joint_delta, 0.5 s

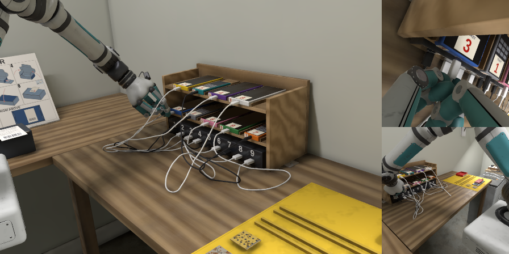R joints -38 32 95 127 -47 -4, 650 279 84, 58 -30 -76, -26 -95 18, 4, tips 0 -4 142, -21 7 90, 6 12 148, 12 3 115, 8 -8 116. Torso joints 549. Base. Camera 165 -794 459, 45 83 -34, 86 -50 -7

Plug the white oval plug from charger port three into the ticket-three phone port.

R506495506498520498496t500503498i501500503m500496499r499496496l502503496 B500500500
